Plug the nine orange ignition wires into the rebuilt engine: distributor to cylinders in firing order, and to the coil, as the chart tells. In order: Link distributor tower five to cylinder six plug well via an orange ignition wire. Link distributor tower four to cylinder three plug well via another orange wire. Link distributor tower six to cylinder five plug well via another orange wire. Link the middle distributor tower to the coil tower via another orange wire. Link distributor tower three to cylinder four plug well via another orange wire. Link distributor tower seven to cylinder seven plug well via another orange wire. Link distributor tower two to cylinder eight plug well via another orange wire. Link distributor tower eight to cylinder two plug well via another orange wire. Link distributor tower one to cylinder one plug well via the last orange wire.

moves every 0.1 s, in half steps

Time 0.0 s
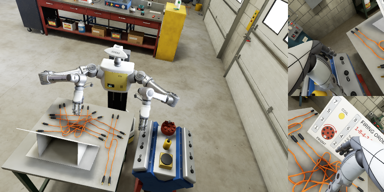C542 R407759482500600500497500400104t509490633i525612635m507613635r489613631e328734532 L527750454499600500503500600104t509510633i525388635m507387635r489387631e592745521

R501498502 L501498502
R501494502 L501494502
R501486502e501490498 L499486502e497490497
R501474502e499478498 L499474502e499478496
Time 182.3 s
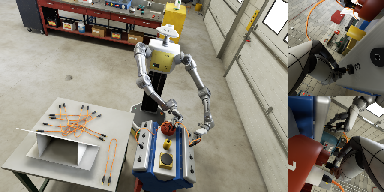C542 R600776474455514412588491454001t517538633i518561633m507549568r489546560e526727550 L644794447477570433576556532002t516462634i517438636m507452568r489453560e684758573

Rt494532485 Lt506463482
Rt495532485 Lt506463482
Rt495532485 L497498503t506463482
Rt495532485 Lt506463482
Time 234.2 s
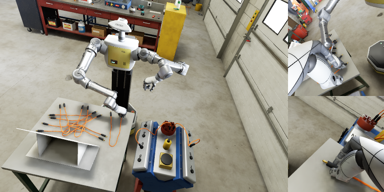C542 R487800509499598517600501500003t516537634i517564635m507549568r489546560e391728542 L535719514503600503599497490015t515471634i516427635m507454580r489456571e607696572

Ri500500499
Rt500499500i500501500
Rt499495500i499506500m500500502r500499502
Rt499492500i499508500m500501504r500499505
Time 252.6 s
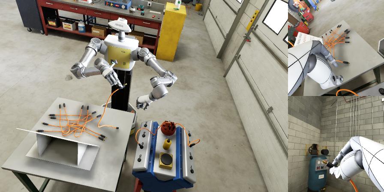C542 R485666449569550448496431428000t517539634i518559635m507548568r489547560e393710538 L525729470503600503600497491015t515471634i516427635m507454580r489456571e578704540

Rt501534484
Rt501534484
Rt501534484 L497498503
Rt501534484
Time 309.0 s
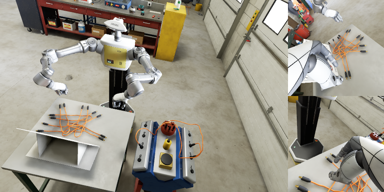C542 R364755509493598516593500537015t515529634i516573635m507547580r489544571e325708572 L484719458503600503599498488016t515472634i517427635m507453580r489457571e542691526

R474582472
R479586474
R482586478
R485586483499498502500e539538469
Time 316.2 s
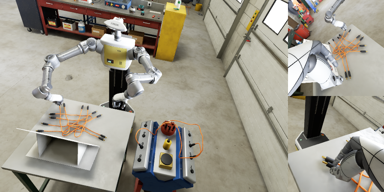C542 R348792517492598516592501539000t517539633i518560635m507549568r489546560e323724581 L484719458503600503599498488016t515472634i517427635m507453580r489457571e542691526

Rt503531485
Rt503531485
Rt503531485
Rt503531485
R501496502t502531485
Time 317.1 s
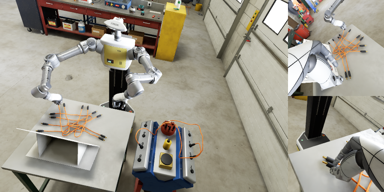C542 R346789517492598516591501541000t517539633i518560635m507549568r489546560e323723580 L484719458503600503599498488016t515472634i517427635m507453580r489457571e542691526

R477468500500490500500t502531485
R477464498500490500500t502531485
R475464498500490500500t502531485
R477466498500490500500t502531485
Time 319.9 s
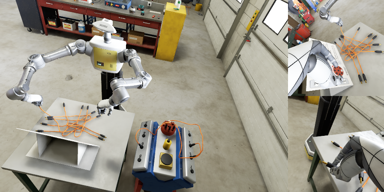C542 R316779498490598515586501551000t517539633i518560635m507549567r489546560e303714560 L463719440503600503599498488016t515472634i517427635m507453580r489457571e522691509

Rt501531485
Rt501531485
Rt501531485
Rt501531485
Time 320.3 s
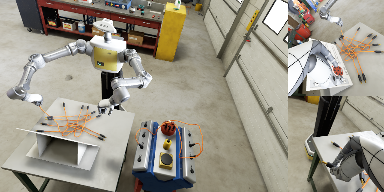C542 R317779498490598515586501551000t517539633i518560635m507549567r489546560e303714560 L464719441503600503599498488016t515472634i517427635m507453580r489457571e522691509

Rt501531485
Rt501531485
Rt501531485
R503496503t501531485
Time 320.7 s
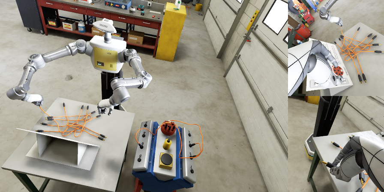C542 R317779498490598515586501551000t517539633i518560635m507549567r489546560e303714560 L464719441503600503599498488016t515472634i517427635m507453580r489457571e522691509

Rt501531485
Rt501531485
Rt501531485
Rt501531485
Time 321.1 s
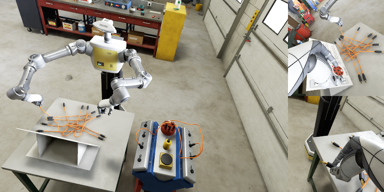C542 R317779498490598515586501551000t517539633i518560635m507549567r489546560e303714560 L464719441503600503599498488016t515472634i517427635m507453580r489457571e522691509

Rt501531485
Rt501531485
Rt501531485
Rt501531485
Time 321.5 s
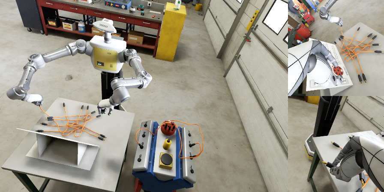C542 R317779498490598515586501551000t517539633i518560635m507549567r489546560e303714560 L464719441503600503599498488016t515472634i517427635m507453580r489457571e522691509

Rt501531485
Rt501531485
R502494499498502501500t501531485
R502488493496504501500t501531485
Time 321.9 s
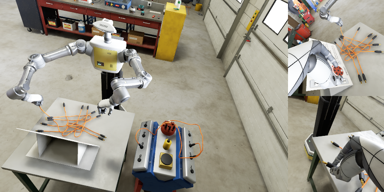C542 R317778498490598514586501550000t517539633i518560635m507549567r489546560e303714560 L464719441503600503599498488016t515472634i517427635m507453580r489457571e522691509

R506478482493510504500t501531485
R508470473491516504500t501531485
R510458460487522505500t501531485
R510448450483528506500t501531485i506469483
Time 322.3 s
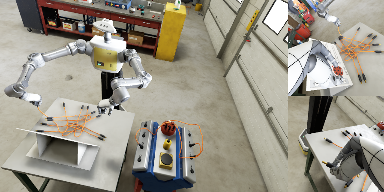C542 R318772490488599509592508539000t517539633i518560635m507549567r489546560e303712559 L464719441503600503599498488016t515472634i517427635m507453580r489457571e522691509

R510442444481532505500t501531485
R512442441480534503500t501531485
R512440441482534501500t501531485
R512440443483534498500t501531485
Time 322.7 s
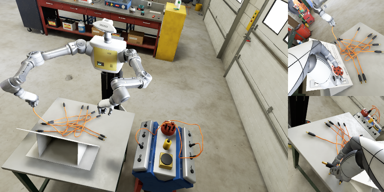C542 R320760477487599499598512514000t517539633i518560635m507549567r489546560e303707558 L464719441503600503599498488016t515472634i517427635m507453580r489457571e522691509

R517438448484534494500t501531485e507474488
R524438457483534492500t501531485
R530434465485536489500t501531485
R537432474486534487500t501531485
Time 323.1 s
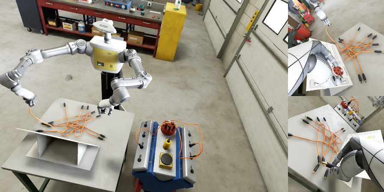C542 R326748468493599493599507489000t517539633i518560635m507549567r489546560e302702558 L464719441503600503599498488016t515472634i517427635m507453580r489457571e522691509

R541430481488534485500t501531485
R546430486488534485500t501531485
R549430489489532482500t501531485
R551430491488532478500t501531485
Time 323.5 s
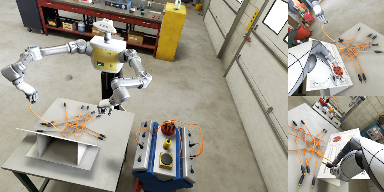C542 R335734464501599486594494466000t517539633i518560635m507549567r489546560e299698562 L464719441503600503599498488016t515472634i517427635m507453580r489457571e522691509

R550430493490532476500t501531485
R550430493492530475500t501531485e491484515
R550430493492528475500t501531485
R552430493493528473500t501531485
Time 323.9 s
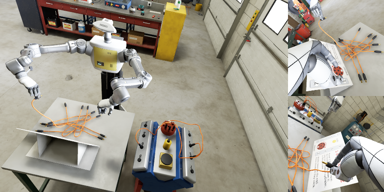C542 R346719462514597480582477447000t517539633i518560635m507549567r489546560e297695566 L464719441503600503599498488016t515472634i517427635m507453580r489457571e522691509

R550430493492526471500t501531485
R549430491492526471500t501531485
R549432491494524470500t501531485
R550432493494524470500t501531485e501486498
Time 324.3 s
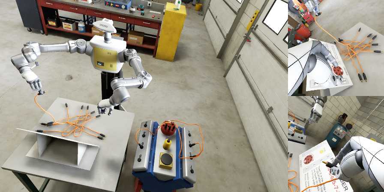C542 R356705460530592473564460435000t517539633i518560635m507549567r489546560e295693568 L464719441503600503599498488016t515472634i517427635m507453580r489457571e522691509

R550432493494522469500t501531485e501486502
R550430495492522469500t501531485
R550432493494522469500t501531485
R550432493493520467500t501531485
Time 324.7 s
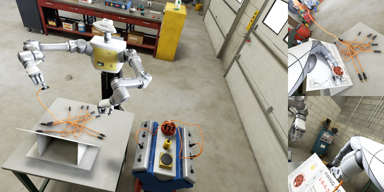C542 R367691457544582464542446427000t517539633i518560635m507549567r489546560e295689569 L464719441503600503599498488016t515472634i517427635m507453580r489457571e522691509

R550434493493518467500t501531485
R552436493493518467500t501531485
R552436493493516465500t502531485
R552436493493516465500t502531485
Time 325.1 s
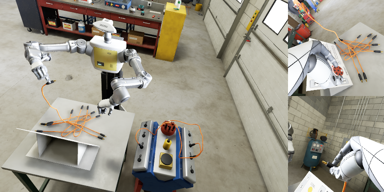C542 R377677455558568455519436426000t517539633i518560635m507549567r489546560e297690566 L464719441503600503599498488016t515472634i517427635m507453580r489457571e522691509

R548436494493514465500t502531485
R544436493491514467500t502531485
R536436495493510475500t502531485
R528436497495508481500t502531485
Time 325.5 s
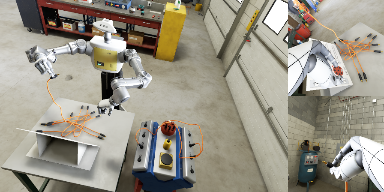C542 R386663453566554448499431427000t517539633i518560635m507549567r489546560e303700557 L464719440503600503599498488016t515472634i517427635m507453580r489457571e522691509

R518436499496506486500t502531485
R510438499t502531485
R505436503t502531485
R501436504498500501500t502531485
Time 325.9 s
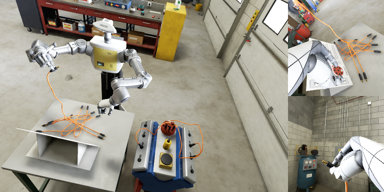C542 R388650453568551447494431428000t517539633i518560635m507549567r489546560e307696553 L464719441503600503599498488016t515472634i517427635m507453580r489457571e522691509

R501436504t502531485
R501436504t502531485e511454493
R501438504t502531485e513452493
R501438504t502531485
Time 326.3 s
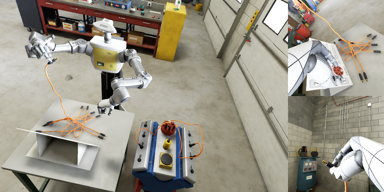C542 R388638453568550447494431428000t517539633i518560635m507549567r489546560e309686552 L464719441503600503599498488016t515472634i517427635m507453580r489457571e522691509

R501444504t502531485
R501454504t502531485
R501470504t502531485
Rt502531485
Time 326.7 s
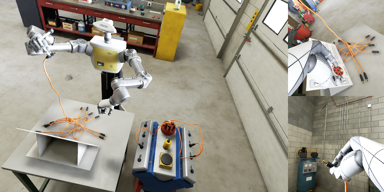C542 R388630453568550446494431428000t517539633i518560635m507549567r489546560e311680551 L464719441503600503599498488016t515472634i517427635m507453580r489457571e522691509

Rt502531485
Rt502531485
Rt502531485
R501496504t502531485
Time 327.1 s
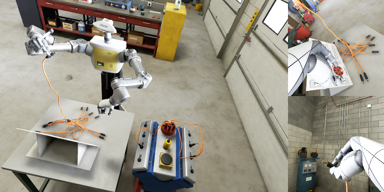C542 R388630453568550446494431428000t517539633i518560635m507549567r489546560e311680551 L464719441503600503599498488016t515472634i517427635m507453580r489457571e522691509

R503492503t502531485
R503488505t502531485
R503490505t502531485
Rt502531485
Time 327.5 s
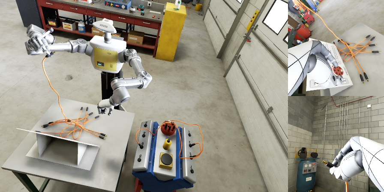C542 R388628453568550446494431428000t517539633i518560635m507549567r489546560e311679551 L464719441503600503599498488016t515472634i517427635m507453580r489457571e522691509

Rt502531485
Rt502531485
Rt502531485
Rt502531485
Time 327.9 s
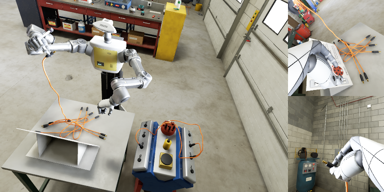C542 R388628453568550446494431428000t517539633i518560635m507549567r489546560e311679551 L464719441503600503599498488016t515472634i517427635m507453580r489457571e522691509

Rt502531485
R503498505t502531485
Rt502531485
Rt502531485
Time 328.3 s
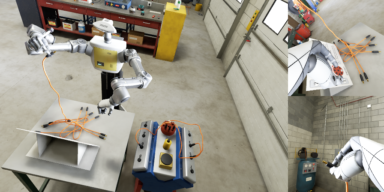C542 R388628453568550446494431428000t517539633i518560635m507549567r489546560e311679551 L464719441503600503599498488016t515472634i517427635m507453580r489457571e522691509

Rt502531485
Rt502531485
Rt502531485
Rt502531485
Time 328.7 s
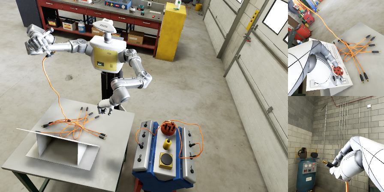C542 R388628453568550446494431428000t517539633i518560635m507549567r489546560e311679551 L464719441503600503599498488016t515472634i517427635m507453580r489457571e522691509

Rt502531485
Rt502531485
Rt502531485
Rt502531485
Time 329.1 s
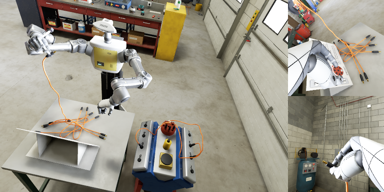C542 R388628453568550446494431428000t517539633i518560635m507549567r489546560e311679551 L464719441503600503599498488016t515472634i517427635m507453580r489457571e522691509

Rt502531485
Rt502531485
Rt502531485
Rt502531485
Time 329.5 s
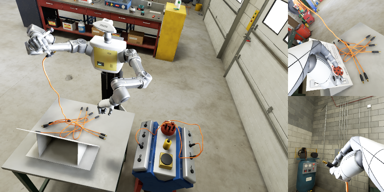C542 R388628453568550446494431428000t517539633i518560635m507549567r489546560e311679551 L464719441503600503599498488016t515472634i517427635m507453580r489457571e522691509

Rt502531485
Rt502531485
Rt502531485
Rt502531485
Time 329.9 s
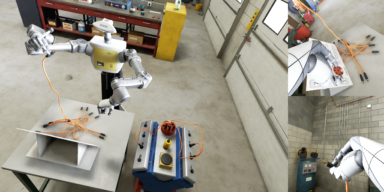C542 R388628453568550446494431428000t517539633i518560635m507549567r489546560e311679551 L464719440503600503599498488016t515472634i517427635m507453580r489457571e522691509

Rt502531485
Rt502531485
Rt502531485
Rt502531485
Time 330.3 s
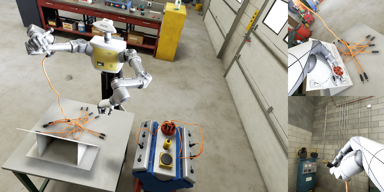C542 R388628453568550446494431428000t517539633i518560635m507549567r489546560e311679551 L464719441503600503599498488016t515472634i517427635m507453580r489457571e522691509

Rt502531485
Rt502531485
Rt502531485
Rt502531485
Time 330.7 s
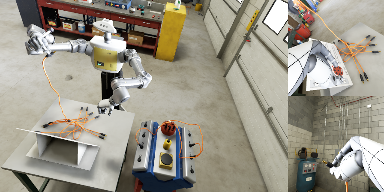C542 R388628453568550446494431428000t517539633i518560635m507549567r489546560e311679551 L464719441503600503599498488016t515472634i517427635m507453580r489457571e522691509

Rt502531485
Rt502531485
Rt502531485
Rt502531485
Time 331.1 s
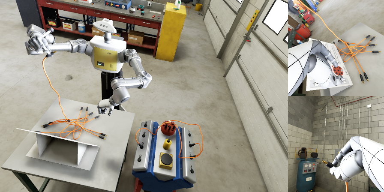C542 R388628453568550446494431428000t517539633i518560635m507549567r489546560e311679551 L464719441503600503599498488016t515472634i517427635m507453580r489457571e522691509

Rt502531485
Rt502531485
Rt502531485
Rt502531485
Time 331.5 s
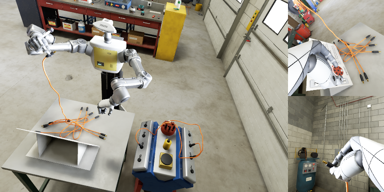C542 R388628453568550446494431428000t517539633i518560635m507549567r489546560e311679551 L464719441503600503599498488016t515472634i517427635m507453580r489457571e522691509

Rt502531485
Rt502531485
Rt502531485
Rt502531485
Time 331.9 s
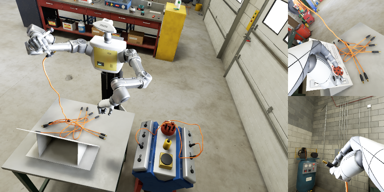C542 R388628453568550446494431428000t517539633i518560635m507549567r489546560e311679551 L464719441503600503599498488016t515472634i517427635m507453580r489457571e522691509

Rt502531485
Rt502531485
Rt502531485
Rt502531485
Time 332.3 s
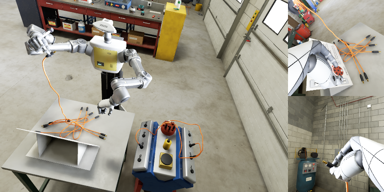C542 R388628453568550446494431428000t517539633i518560635m507549567r489546560e311679551 L464719441503600503599498488016t515472634i517427635m507453580r489457571e522691509

Rt502531485
Rt502531485
Rt502531485
Rt502531485
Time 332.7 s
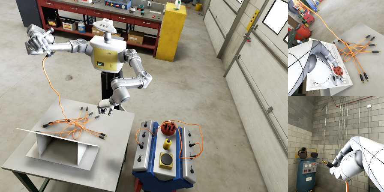C542 R388628453568550446494431428000t517539633i518560635m507549567r489546560e311679551 L464719441503600503599498488016t515472634i517427635m507453580r489457571e522691509

Rt502531485
Rt502531485
Rt502531485
Rt502531485
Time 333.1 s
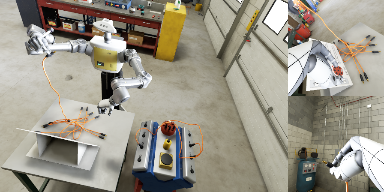C542 R388628453568550446494431428000t517539633i518560635m507549567r489546560e311679551 L464719441503600503599498488016t515472634i517427635m507453580r489457571e522691509

Rt502531485
Rt502531485
Rt502531485
Rt502531485
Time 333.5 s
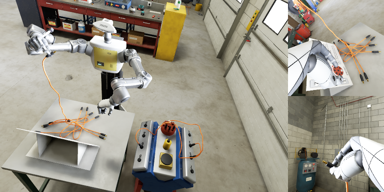C542 R388628453568550446494431428000t517539633i518560635m507549567r489546560e311679551 L464719441503600503599498488016t515472634i517427635m507453580r489457571e522691509

Rt502531485
Rt502531485
Rt502531485
Rt502531485
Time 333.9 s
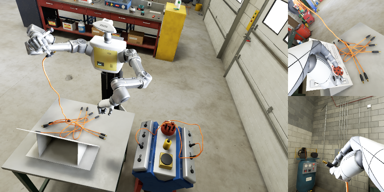C542 R388628453568550446494431428000t517539633i518560635m507549567r489546560e311679551 L464719441503600503599498488016t515472634i517427635m507453580r489457571e522691509

Rt502531485
Rt502531485
Rt502531485
Rt502531485
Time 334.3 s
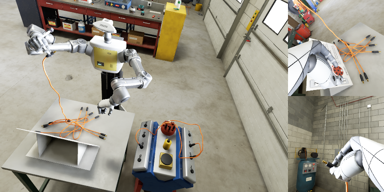C542 R388628453568550446494431428000t517539633i518560635m507549567r489546560e311679551 L464719441503600503599498488016t515472634i517427635m507453580r489457571e522691509

Rt502531485
Rt503531485
Rt503531485
Rt503531485
